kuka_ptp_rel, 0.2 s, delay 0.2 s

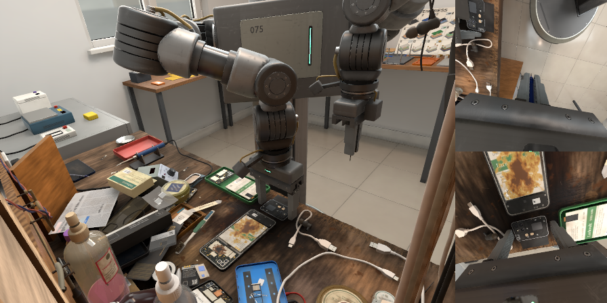R joints 98 2 -112 106 -67 2 52, 438 -30 12, 0 0 -100, -64 -77 0, 75. L joints 125 15 -123 136 -51 8 -105, 369 140 117, 0 0 -100, -77 63 0, 8. Torso joints 618. Base. Camera 936 -35 425, -87 -16 -47, -12 99 -11

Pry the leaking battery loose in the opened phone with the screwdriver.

R: PTP_REL {A1 0.44, A2 0.25, A3 0.35, A4 0.67, A5 -0.24, A6 0.22, A7 0.42}
R: GRIP(75.5)
L: PTP_REL {A1 0.05, A2 -0.08, A3 0.06, A4 0.11, A5 0.00, A6 -0.04, A7 0.18}
L: GRIP(0.2)
